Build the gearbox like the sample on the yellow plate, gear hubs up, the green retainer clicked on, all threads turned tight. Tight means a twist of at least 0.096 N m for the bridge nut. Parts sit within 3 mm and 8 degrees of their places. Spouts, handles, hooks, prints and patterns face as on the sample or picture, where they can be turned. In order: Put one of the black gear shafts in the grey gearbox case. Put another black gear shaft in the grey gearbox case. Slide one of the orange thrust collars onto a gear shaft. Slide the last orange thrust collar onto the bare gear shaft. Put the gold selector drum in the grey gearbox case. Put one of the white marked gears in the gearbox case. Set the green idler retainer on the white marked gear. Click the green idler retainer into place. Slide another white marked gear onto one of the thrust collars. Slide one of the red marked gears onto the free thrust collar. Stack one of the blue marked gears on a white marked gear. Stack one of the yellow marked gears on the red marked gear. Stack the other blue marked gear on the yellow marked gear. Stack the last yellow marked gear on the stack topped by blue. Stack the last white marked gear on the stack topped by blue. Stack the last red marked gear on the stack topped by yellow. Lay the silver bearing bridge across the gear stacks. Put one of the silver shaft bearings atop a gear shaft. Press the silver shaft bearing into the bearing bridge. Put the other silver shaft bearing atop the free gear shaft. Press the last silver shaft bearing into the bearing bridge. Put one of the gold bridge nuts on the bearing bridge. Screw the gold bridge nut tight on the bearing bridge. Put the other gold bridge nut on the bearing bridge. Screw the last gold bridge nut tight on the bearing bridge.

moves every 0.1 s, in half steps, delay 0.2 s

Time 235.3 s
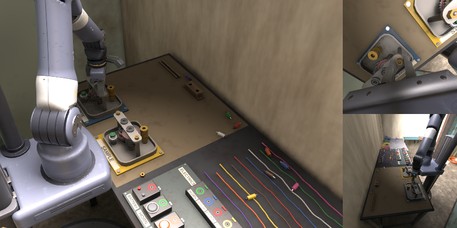C541 R436706511500600499519499402022e430580461

hold
hold
R502498499500500500478
hold
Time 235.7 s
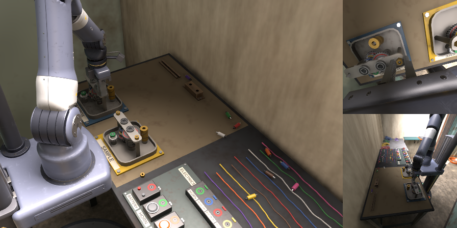C541 R436706511501600499553499415022e430580461

hold
hold
R501500497501508502500
R501500497501544502500
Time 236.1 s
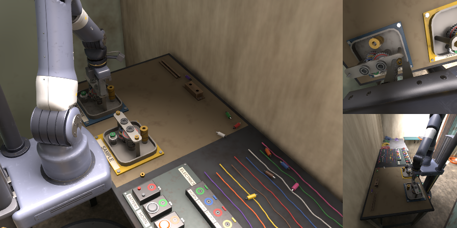C541 R436706511501600499554499416013e430580461

R501500497500584500500
R501500497500602500500
R501500497500608500500
R501500497500610500500
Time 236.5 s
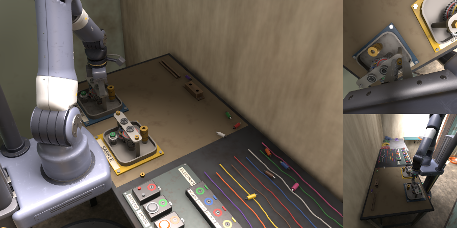C541 R436706511500600499505499400013e430580461

R501500497500608500500
R501500497500606500500
R500500496500606500500
R500500496500606500500
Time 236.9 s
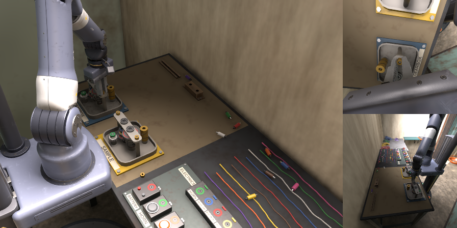C541 R436706511500600499430499428013e430580461

R500500496500606500500
R500500496500608500500
R500500496500608500500
R500500496500606500500
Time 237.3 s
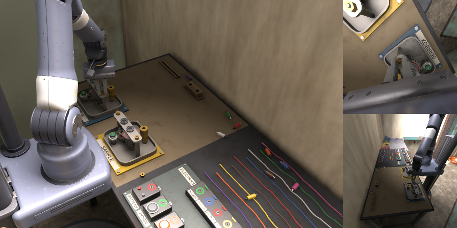C541 R436706511500600500401500490013e430580461

R500500496500608500500
R500500496500608500500
R498500496500608500500
R498500496500608500500
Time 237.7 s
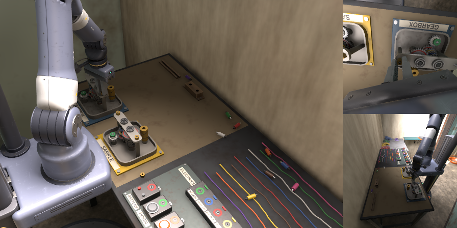C541 R436706511500600500430500572013e430580461

R498500496500606500500
R498500496500606500500
R498500496500606500500
R498500496500608500500
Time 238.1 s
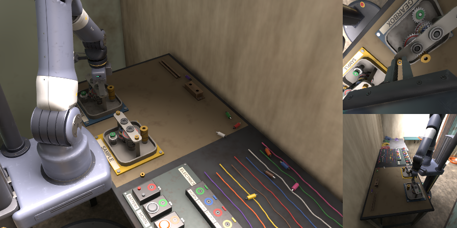C541 R436706511501600499504501600013e430580461

R498500496500608500500
R499500498500606500500
R499500498500608500500
R499500498500606500500
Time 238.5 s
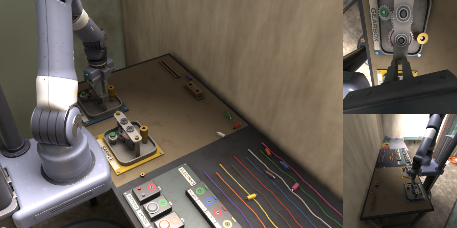C541 R436706511500600499575500566013e430581461

R499500498500600500500
R499500498500562500500
hold
hold
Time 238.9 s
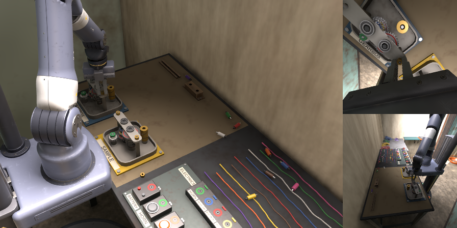C541 R436706511500600499600500509013e430581461

hold
R499500498500500500510
R499500498500500500509
hold
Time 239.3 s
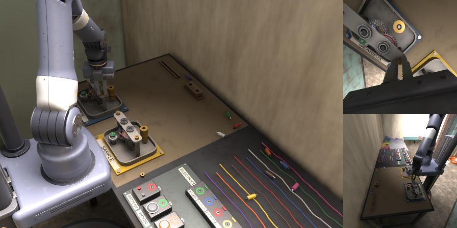C541 R436707511500600499600500504017e430581461

hold
R501498497502476499500
R501498497500432500500
R501498497500404500500
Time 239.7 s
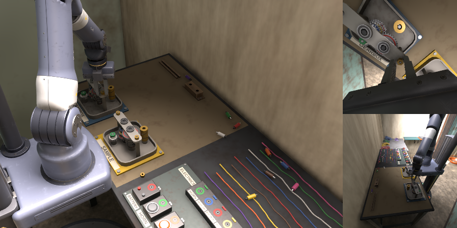C541 R436707511501600499599500511022e430581461

R502500499501394502500
R502498499501394502500
R501498497500394500500
R501498497500394500500
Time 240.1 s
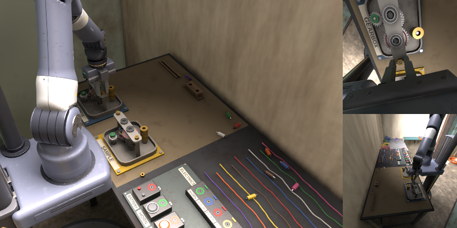C541 R436707511500600499564500577022e430581461

R501500497500394500500
R501500497500394500500
R499500498500392500500
R499498498500392500500
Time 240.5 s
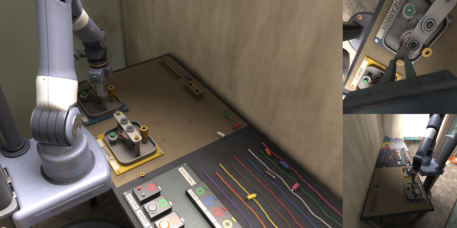C541 R436707511500600499490501599022e430580461

R502498499500392500500
R502498499500392500500
R501500497500392500500
R501500497500394500500
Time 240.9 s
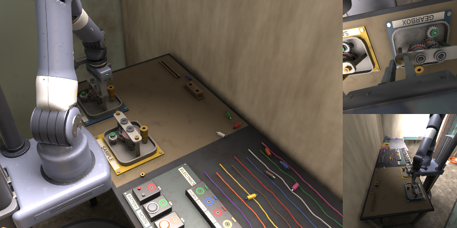C541 R436706511500600499427501569022e430580461

R501498497500392500500
R501498497500394500500
R501498497500392500500
R501500497500394500500
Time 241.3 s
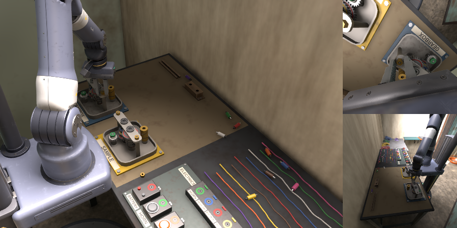C541 R436706511500600500401500485022e430580461

R502500499500392500500
R501498497500392500500
R501498497500392500500
R499498498500392500500
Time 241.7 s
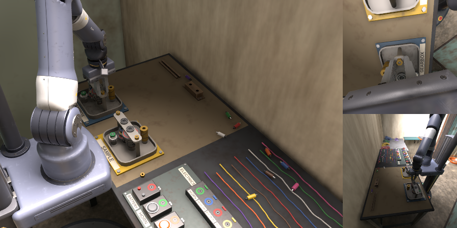C541 R436706511500600499442500419022e430580461

R500500500500392500500
R501500497500392500500
R501498497500392500500
R501498497500418500500
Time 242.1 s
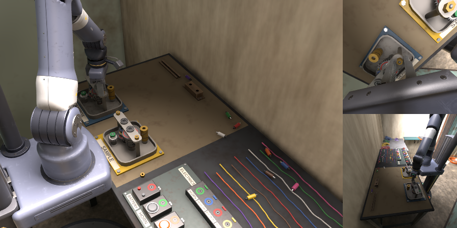C541 R436706511500600499519499402022e430581461

R502498499500458500500
hold
hold
R501500497500502500478
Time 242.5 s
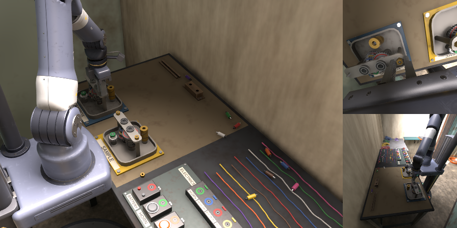C541 R436706511500600499554499416022e430580461

hold
hold
hold
R501498497500524500500
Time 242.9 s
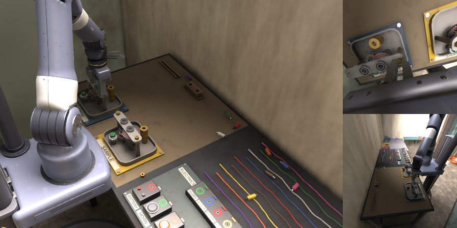C541 R436706511500600499554499416013e430581461

R501498497500566500500
R501498497500596500500
R501498497500606500500
R501498497500606500500
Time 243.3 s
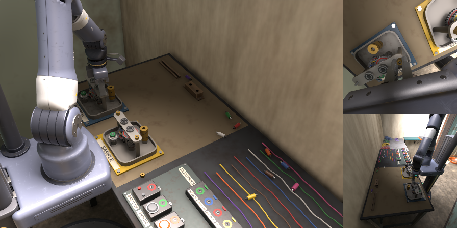C541 R436706511500600499514499401013e430581461

R501498497500608500500
R501498497500608500500
R501498497500608500500
R500498496500608500500
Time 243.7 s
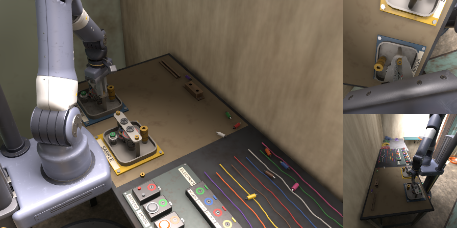C541 R436706511500600499439499421013e430581461

R500498496500608500500
R500498496499608498500
R500498496499606498500
R500498496500608500500
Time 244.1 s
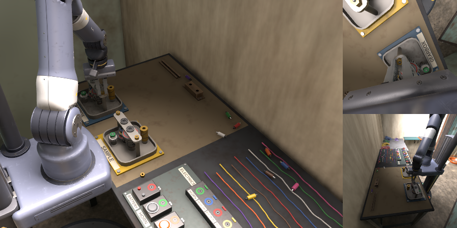C541 R436706511500600499401500489013e430580461

R500498496500606500500
R500498496500606500500
R498498496500608500500
R498498496500608500500
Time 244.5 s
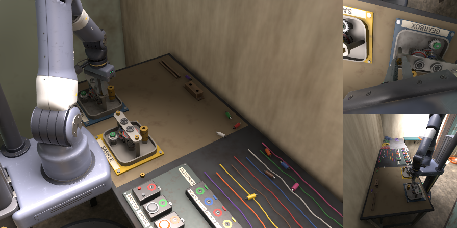C541 R436706511500600500423500564013e430580461

R498498496500608500500
R498498496500608500500
R498498496500606500500
R498498496500608500500
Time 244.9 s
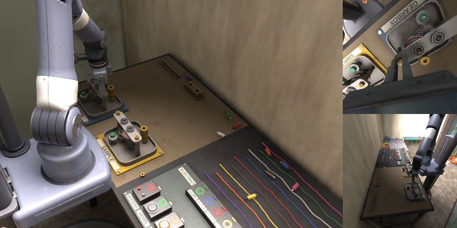C541 R436707511500600499494501600013e430581461

R498498496500606500500
R499498498500608500500
R499498498500606500500
R499498498500608500500
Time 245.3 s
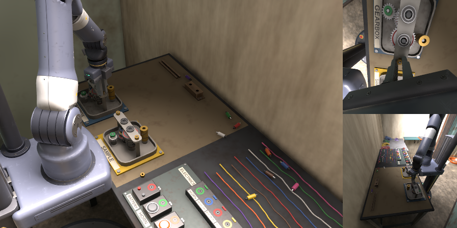C541 R436707511500600499560500580013e430581461

R499498498500606500500
R499498498500582500500
R499498498500540500500
hold
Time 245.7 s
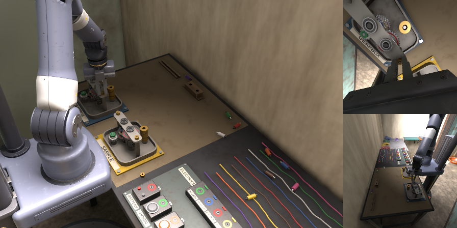C541 R436707511500600499600500509013e430581461

hold
R499498498500500500510
R499498498500500500509
hold
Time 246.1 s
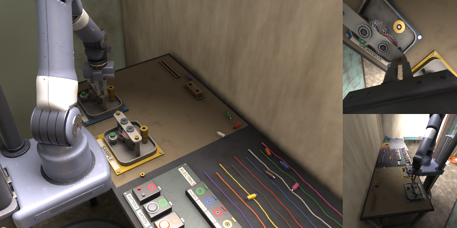C541 R436707511500600499600500504019e430581461

R501500497
R501500497500492500500
R501500497500456500500
R501498497500416500500
R501498497500396500500
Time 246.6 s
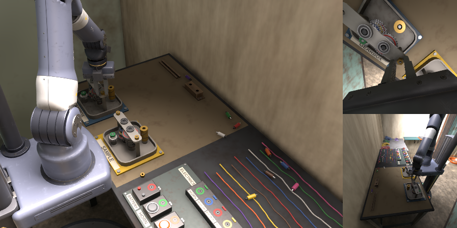C541 R436707511500600499600500507022e430581461

R501498497500392500500
R502500499501392502500
R502500499501392502500
R501500497500392500500
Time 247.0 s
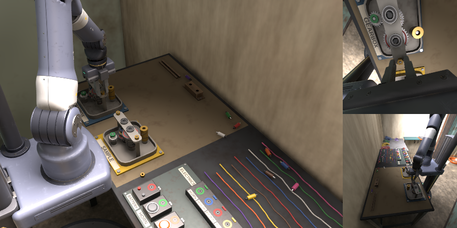C541 R436706511500600499564500577022e430581461

R501498497500394500500
R499498498500394500500
R501498497500392500500
R501500497500394500500
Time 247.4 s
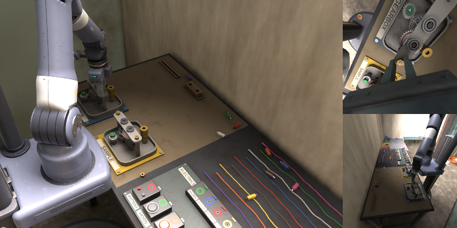C541 R436707511500600499500501600022e430581461

R502500499501394502500
R501498497500394500500
R501498497500394500500
R499500498500394500500
